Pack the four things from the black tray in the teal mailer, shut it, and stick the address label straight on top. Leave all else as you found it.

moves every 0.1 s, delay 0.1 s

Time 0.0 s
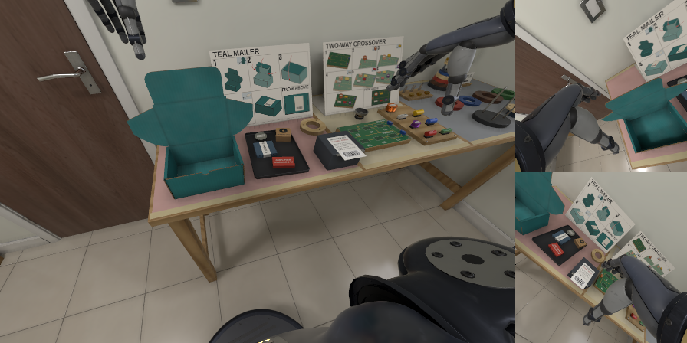C546 R582543344500600500460500592096t515488623i521606624m504606625r487607622l472604602e627521256 L444523356500600500540500409096t515512623i521394624m504394625r487393622l472396602e413512274

hold
R500499500 L500499500
R500495500e500495500 L500495500e500495500
R500491500e500490500 L500490500e500490500
R500486499e500486500 L500486499e499486500
R500482499e500482500 L500483499e499483500
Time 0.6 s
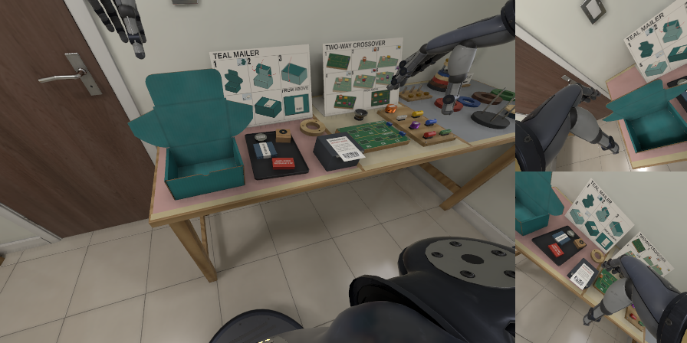C546 R583543345500600500460500592096t515488623i521606624m504606625r487607622l472604602e627520256 L444523356500600500540500409096t515512623i521394624m504394625r487393622l472396602e413511274

R500478500e500479500 L500478500e500479500
R500474500e499477501 L499474500e502476500
R500474500e499477501 L500474500e503476500
R499477500e500478501 L500477500e501478500
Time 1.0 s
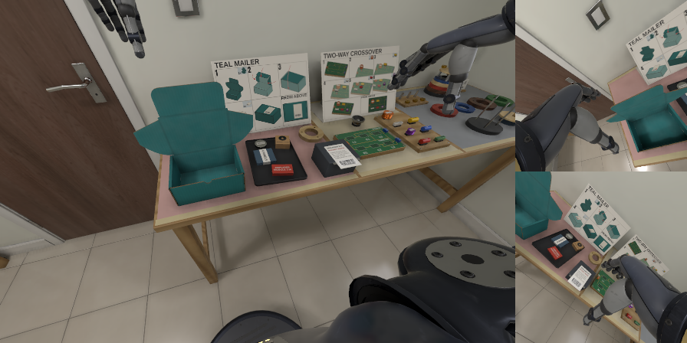C546 R583542344500600500460500592096t515488623i521606624m504606625r487607622l472604602e627521256 L444522356500600500540500409096t515512623i521394624m504394625r487393622l472396602e413511274

R499478500e500479500 L500478500e500478500
R500478500e500479500 L500478500e500479500
R500478499e500479500 L500478499e500479500
R500479499e500479500 L500480499e499479500
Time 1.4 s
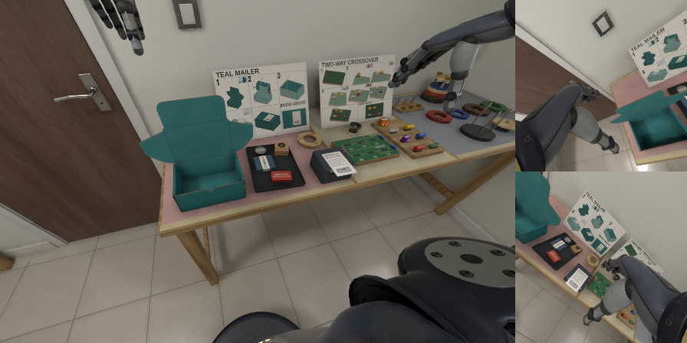C546 R583541344500600500460500592096t515488623i521606624m504606625r487607622l472604602e627520256 L444522356500600500541500409096t515512623i521394624m504394625r487393622l472396602e414510274

R500479500e500479500 L500479500e500479500
R500480500e500479500 L500479500e500479500
R500479500e500479500 L500479500e500479500
R500479500e500479500 L500480500e499479500
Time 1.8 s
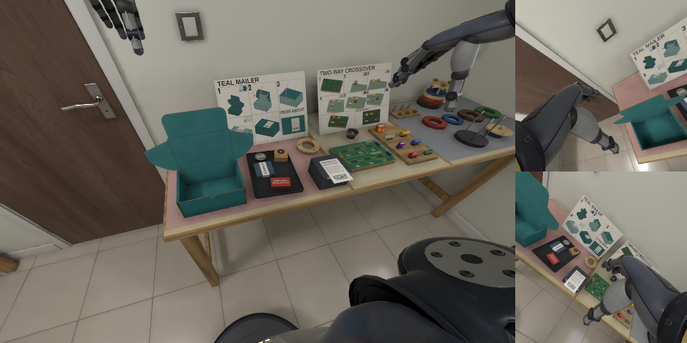C546 R583542344500600500460500592096t515488623i521606624m504606625r487607622l472604602e627520256 L444522356500600500540500409096t515512623i521394624m504394625r487393622l472396602e413510274

R499478500e500478500 L499479500e500479500
R499478500e500479500 L499478500e500479500
R500479500e500479500 L500479500e500479500
R500479500e500479499 L500479499e500479500
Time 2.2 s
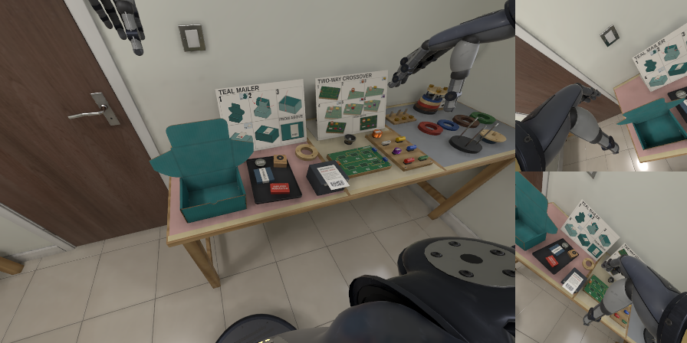C546 R582541344500600500460500592096t515488623i521606624m504606625r487607622l472604602e627521256 L444522356500600500541500409096t515512623i521394624m504394625r487393622l472396602e413511274

R500479499e500480500 L500479499e500480500
R500479499e500480500 L500479500e500479500
R500480500e500479500 L500480500e500479500
R500480500e500479500 L500480500e500479500
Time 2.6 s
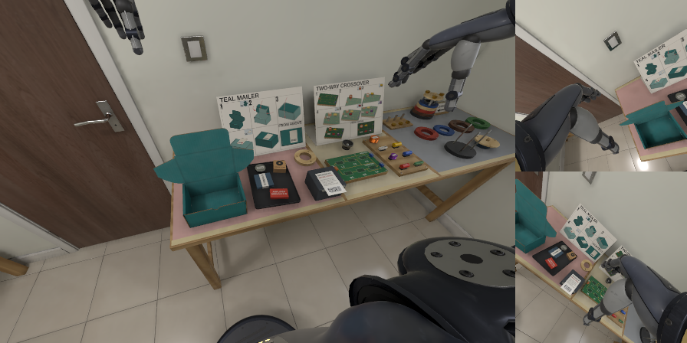C546 R583541344500600500460500592096t515488623i521606624m504606625r487607622l472604602e627520256 L444522356500600500541500409096t515512623i521394624m504394625r487393622l472396602e413510274

R500480500e500480500 L500480500e500480500
R500479500e500480500 L500479500e500480500
R500480500e500480500 L500479500e500480500
R499480500e500480500 L500480499e499480500
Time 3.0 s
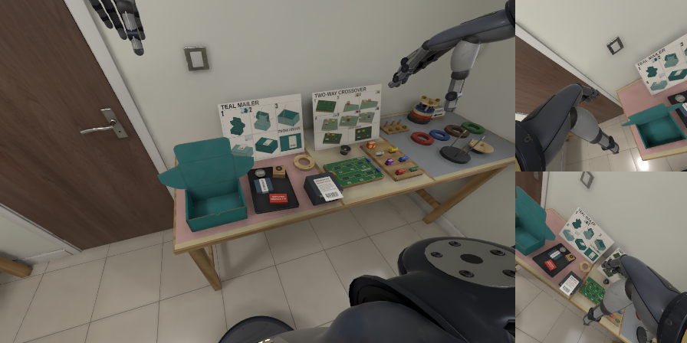C546 R583541344500600500460500592096t515488623i521606624m504606625r487607622l472604602e627520256 L444522356500600500540500409096t515512623i521394624m504394625r487393622l472396602e414510274

R499483500e500480499 L500483499e497481500
R500487499e501483498 L499487500e496484500
R500492499e501489498 L499492500e498490500
hold
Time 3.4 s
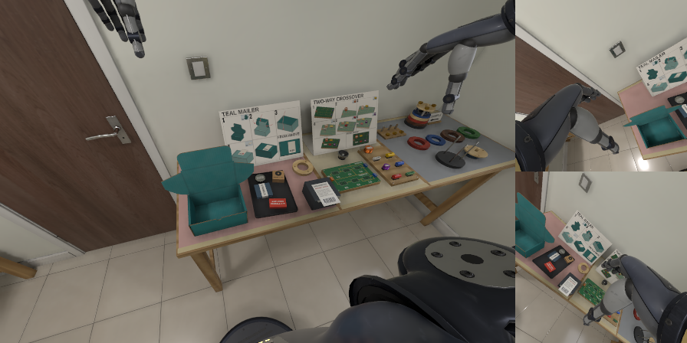C546 R583543344500600500460500592096t515488623i521606624m504606625r487607622l472604602e627521256 L444524356500600500540500409096t515512623i521394624m504394625r487393622l472396602e412511274

hold
hold
L500499500
hold
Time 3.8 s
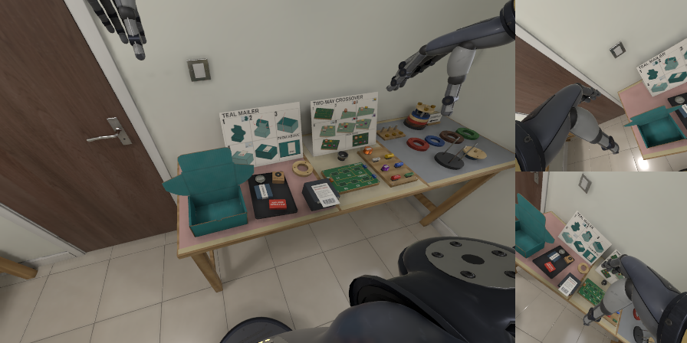C546 R582543344500600500460500592096t515488623i521606624m504606625r487607622l472604602e627521256 L444524355500600500541500409096t515512623i521394624m504394625r487393622l472396602e412512274

R499501499t500504501i500496501m500496500r500496500l500497502 L499502497t500496501i500504501m500504500r500504500l500503502
R492515498502499501500m500495500r500495500 L493519486502501501500t500489501i500512501m500512500r500512500l500509505
R485530496504498502500i500495501m500495500r500495500l500497502 L486537474504502501500i500512501m500512500r500512500
R480538493505497503500t500506500i500494500m500495500r500495500l500496502 L481547466505503501500t500487500i500512500m500512500r500512500l501509504
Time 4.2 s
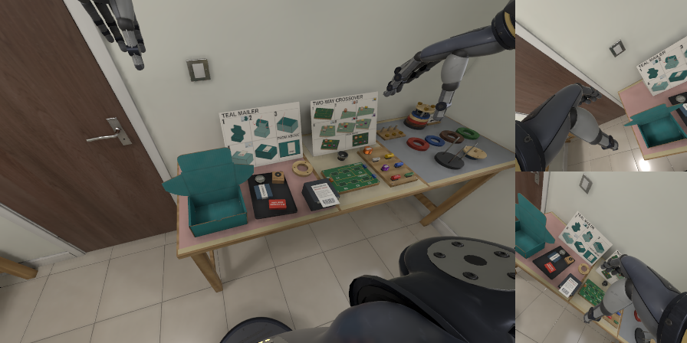C546 R579550344498600502458497591095t515492624i521601625m504602625r488602622l472601604e627524254 L441531350499600503539503408083t515503624i521405626m504404625r488403622l472403606e402517270

R478539492505497503500m500495500r500495500 L480548463505504501500t500488500i500511500m500512500r500512500l501510503e451528471
R479539493504497502500t500505501i500499500m500499500l500497502 L481549463505504501500t500487500i500511500m500512500r500512500l500510502e456527468
R482540494504496502500t500515502i500493501m500495500 L484549464504503501500t500486500i500511500m500512500r500512500l500513501
R483541494505497503500t500501500i500499500m500498500 L485549465504503501500t500488500i500511500m500512500r500512500l500512500
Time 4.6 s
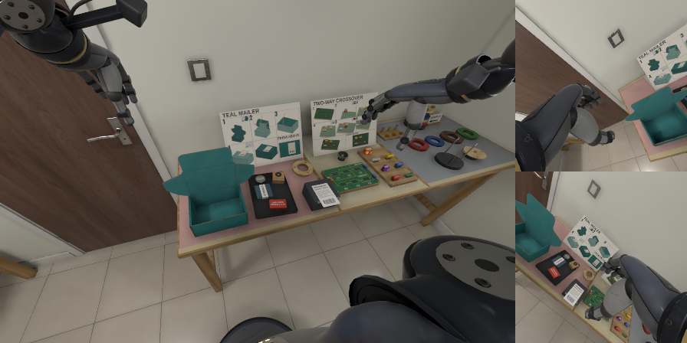C546 R571567342495599509454490588083t515500625i521596626m504598625r488597622l472597606e629527250 L434553335497599511535511407055t515488624i521418626m504418625r488418622l472416609e383529257

R482541495505497503500t500498499 L484549465504503501500t500490500i500512500m500512500r500512500l500512500
R482540497505497503500i500504499m500501500 L482549464504503501500t500491500i500512500m500512500r500512500l500511500
R483540500505497503500i500502500 L482549464505504502500t500492500i500506500m500505500r500505500l500505500
R486540503505497503500 L482549465505504502500t500497500i500504500m500504500r500504500l500504500e479527452
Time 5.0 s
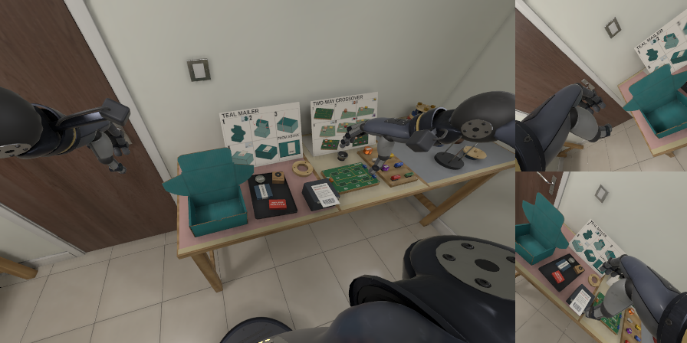C546 R563585341490598516451481585083t515498624i521596625m504596625r488597622l472596607e629528251 L426574320496598519530519406029t515476624i521432626m504432625r488431622l472430609e371543240

R488540506504497503500 L483549466504503501500t500497500m500502500
R488541506504497503500 L480548475504503501500t500497499i500504499
R487541504505497502500 L475549485505503501500t500498500i500501500
R484540500505497502500 L470550485505503501500
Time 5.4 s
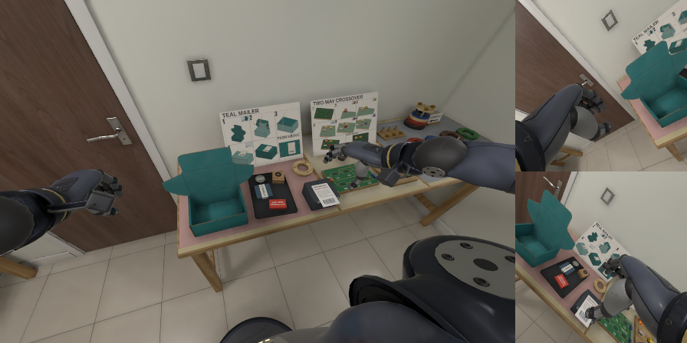C546 R557602343484596521448474581084t515498624i521596626m504596625r488597622l472596607e631536260 L417594310495596526525527407023t515473624i521435625m504433625r488433622l472431609e365555219

R481540496505497502500 L469549480505503502500
R479539492505497502500 L472547472505503502500
R479537489505497502500 L476545466505503501500
R478537484504497502500 L484544459505503501500
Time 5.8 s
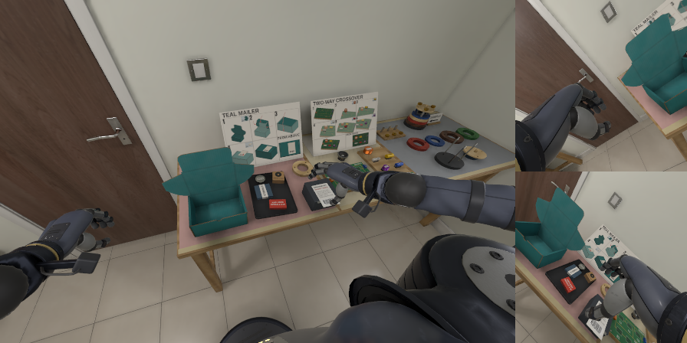C546 R549619340480594527446466577084t515498624i521596626m504596625r488597622l472596607e633552266 L405615299494594533520534408024t515473624i521434626m504434625r488433622l472431609e367559196

R477537479504497502500e496523517 L491543454504503502500
R477536480504497502500e493510531 L496542454504503502500
R481534487503498502500 L498540459504502501500
R484531493503498502500 L500538464504502501500
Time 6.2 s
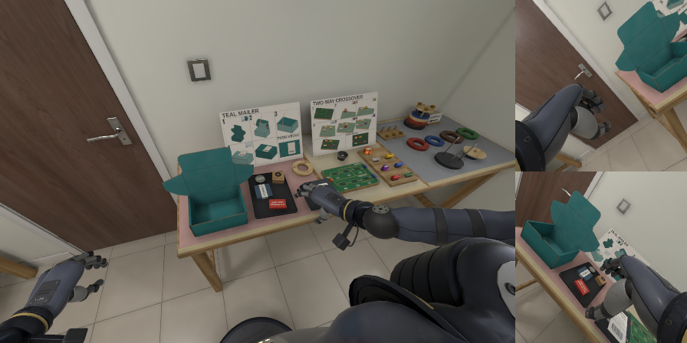C546 R539634334476592532444460573084t515498624i521596626m504596625r488597622l472596607e630558279 L403633280493592539516540410024t515473624i521434626m504434625r488433622l472431609e370557182

R489522496502498502500 L500526477503502501500
R494509498
L500500499
hold
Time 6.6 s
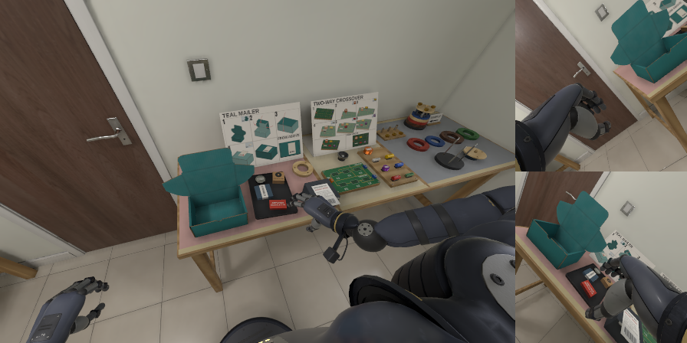C546 R536640332474591533444458571084t515498624i521596626m504596625r488597622l472596607e626557291 L403640273493591542514542410024t515473624i521434626m504434625r488433622l472431609e371557180

hold
hold
hold
R500500501 L500499501
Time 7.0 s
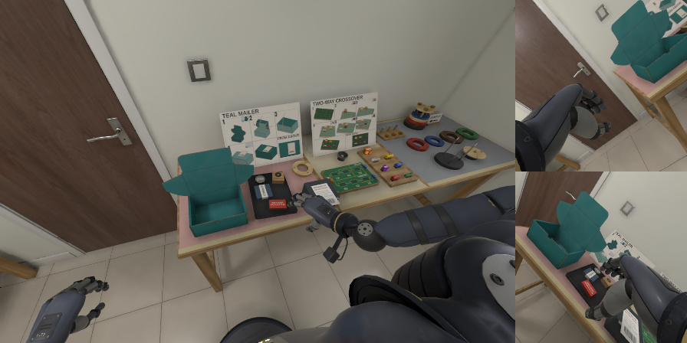C546 R536640332474591533444458571084t515498624i521596626m504596625r488597622l472596607e625557291 L403640274493591542514542410024t515473624i521434626m504434625r488433622l472431609e371557181

hold
R500499500
hold
hold
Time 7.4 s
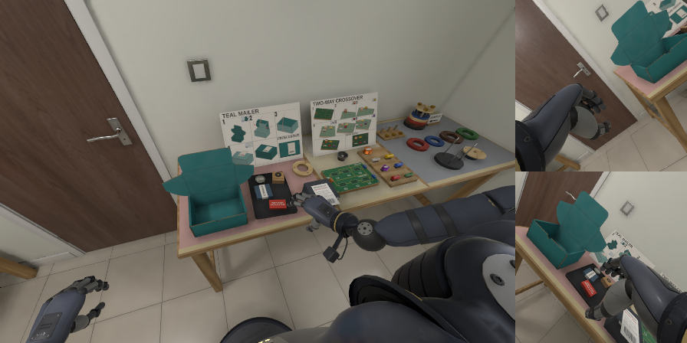C546 R536640332474591533444458571084t515498624i521596626m504596625r488597622l472596607e625557291 L403639274493591542514542410024t515473624i521434626m504434625r488433622l472431609e371557181

B503500499
B513500495
B528500488
B542499481
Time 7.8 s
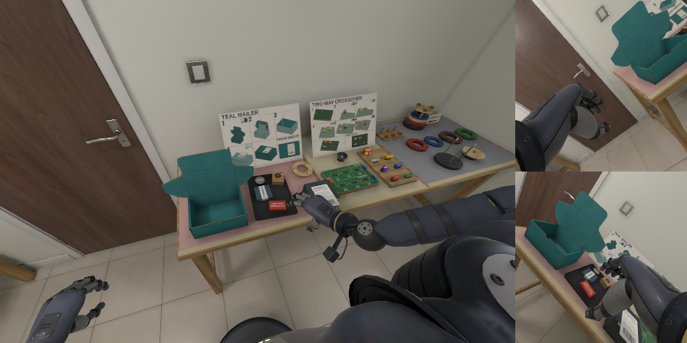C546 R536639333473590534444457571084t515498624i521596626m504596625r488597622l472596607e625557294 L403639275493590542514543411024t515473624i521434626m504434625r488433622l472431609e370557183

R498503506 B551499477
L499502506 B555499477
B552499479
B542499481
